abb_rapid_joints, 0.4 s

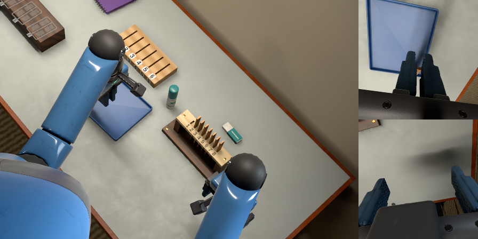R joints -27 24 86 0 -110 27, 519 6 939, 0 0 -100, 0 -100 0, 94. L joints 25 15 92 0 -107 73, 484 401 900, 0 0 -100, -99 -13 0, 12. Torso joints 744. Camera 89 -141 2132, 36 28 -89, 77 -62 12
T_ROB_R: MoveAbsJ [-26.9,23.8,85.8,0.0,-109.5,26.9], vmax, fine, tool0;
T_ROB_R: g_MoveTo 94.0;
T_ROB_L: MoveAbsJ [24.7,15.0,91.8,0.0,-106.6,73.0], vmax, fine, tool0;
T_ROB_L: g_MoveTo 11.7;
Set_torso [744.0];

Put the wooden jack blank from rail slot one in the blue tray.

T_ROB_L: MoveAbsJ [24.6,14.7,90.5,0.0,-105.1,73.1], vmax, fine, tool0;
T_ROB_L: g_MoveTo 9.8;
